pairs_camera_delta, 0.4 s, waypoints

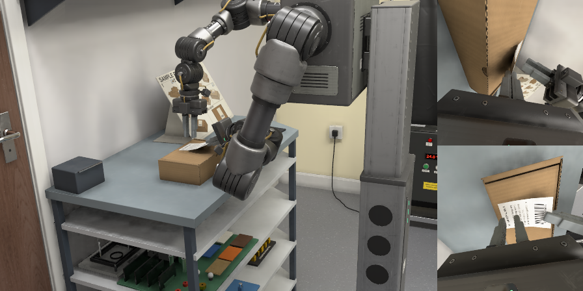R -97 -40 1735, 0 97 24, 89 11 -44, 18. L -27 -11 1690, -58 18 79, -42 -90 -10, 0. Base. Camera 628, -5 -95 -32

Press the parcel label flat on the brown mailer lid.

R: position x=+1 y=+35 z=-3 rotation rx=+1.7 ry=+0.2 rz=-0.9 | L: position x=+4 y=+14 z=+4 rotation rx=-0.1 ry=+0.1 rz=+0.0 grip=-1 | base forward=+0 left=+0 turn_left=+0.0
